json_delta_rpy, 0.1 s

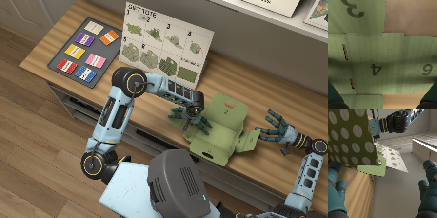R 521 -225 934, 3 100 -4, 16 3 99, 112, tips 18 -72 128, 19 71 128, -19 71 128, -19 -71 128. L 449 55 795, 0 1 -100, 0 100 1, 112, tips 19 93 114, 19 -94 113, -19 -95 112, -19 95 112. Base. Camera -18 -29 1929, 38 18 -91, 45 -89 1

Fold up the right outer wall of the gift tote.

{"right": {"position": {"x": -13.9, "y": -5.4, "z": -3.1}, "rotation": {"roll": -0.4, "pitch": 7.4, "yaw": -1.5}, "thumb": {"thumb_x": 0.0, "thumb_y": -3.0, "thumb_z": -2.1}, "index": {"index_x": 0.0, "index_y": 3.2, "index_z": -2.2}, "middle": {"middle_x": 0.0, "middle_y": 3.2, "middle_z": -2.2}, "ring": {"ring_x": 0.0, "ring_y": -2.6, "ring_z": -2.5}}}
